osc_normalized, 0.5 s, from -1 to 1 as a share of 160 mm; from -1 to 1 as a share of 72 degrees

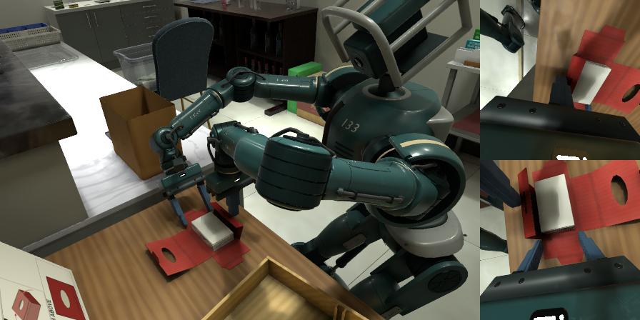R 487 51 16, -35 47 -81, 80 60 0, 69. L 389 83 49, 0 -2 -100, 80 60 -1, 0. Base. Camera 354 718 600, 1 -84 -54, -100 2 -6

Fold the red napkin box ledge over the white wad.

[0.000, 0.000, 0.000, 0.000, 0.000, 0.000, -0.25, 0.085, 0.064, -0.017, 0.000, 0.000, 0.000, 1.00, 0.000, 0.000, 0.000]
